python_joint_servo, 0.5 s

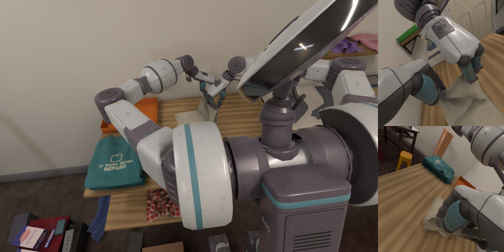R joints 108 37 -90 101 104 -58 -39, 664 14 951, 2 -4 -100, -11 99 -4, 0, tips 21 44 153, 29 63 154, 8 63 156. L joints 105 38 -85 87 109 -56 -44, 769 36 956, 1 -7 -100, -10 99 -7, 0, tips 22 -49 153, 30 -66 155, 7 -61 153. Torso joints 455. Base. Camera -178 213 1660, 71 -3 -71, -11 -99 -6
right.servo_j([1.891, 0.647, -1.568, 1.759, 1.812, -1.009, -0.680])
right.gripper.move(0.000)
right.move_thumb(0.021, 0.044, 0.153)
right.move_index(0.029, 0.063, 0.154)
right.move_middle(0.008, 0.063, 0.156)
left.servo_j([1.840, 0.663, -1.484, 1.521, 1.905, -0.977, -0.771])
left.gripper.move(0.000)
left.move_thumb(0.022, -0.049, 0.153)
left.move_index(0.030, -0.066, 0.155)
left.move_middle(0.007, -0.061, 0.153)
torso.move(0.455)
base.move(0.000, 0.000, 0.000)

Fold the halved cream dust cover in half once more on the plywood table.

right.servo_j([1.858, 0.728, -1.530, 1.767, 1.899, -0.988, -0.790])
right.move_thumb(0.026, 0.083, 0.136)
right.move_index(0.029, 0.040, 0.142)
right.move_middle(0.007, 0.048, 0.147)
left.servo_j([1.909, 0.581, -1.552, 1.502, 1.840, -1.004, -0.665])
left.move_thumb(0.026, -0.084, 0.135)
left.move_index(0.028, -0.039, 0.142)
left.move_middle(0.007, -0.052, 0.147)
